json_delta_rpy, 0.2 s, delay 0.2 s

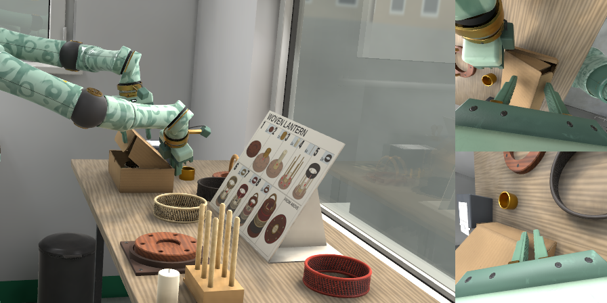R 629 -78 62, 19 55 -81, 33 -82 -48, 12. L 514 -63 152, 19 0 -98, -98 1 -19, 56. Base. Camera 108 -1940 535, 33 92 -21, 94 -32 8

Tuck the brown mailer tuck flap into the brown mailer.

{"left": {"position": {"x": 0.4, "y": 0.5, "z": -2.4}}}
